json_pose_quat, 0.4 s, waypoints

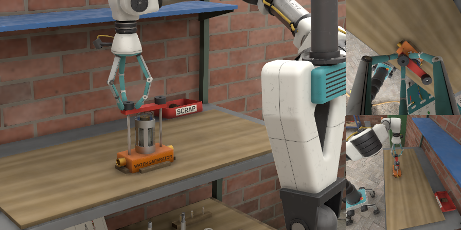R 603 -50 205, 0 0 -100, 0 -100 0, 37, tips 0 -25 198, 22 12 199, -22 12 199. Base. Camera -491 1066 637, 61 -74 -29, -77 -64 -1
{"arm": {"position": [0.603, -0.050, 0.205], "rotation": [0.001, -1.000, -0.001, 0.000], "gripper": 0.037, "thumb": [0.000, -0.025, 0.198], "index": [0.022, 0.012, 0.199], "middle": [-0.022, 0.012, 0.199]}, "base": [0.000, 0.000, 0.000]}

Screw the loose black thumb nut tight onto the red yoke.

{"arm": {"position": [0.603, -0.049, 0.205], "rotation": [0.002, -0.932, -0.363, 0.001], "gripper": 0.040, "thumb": [0.000, -0.026, 0.199], "middle": [-0.023, 0.013, 0.199]}}
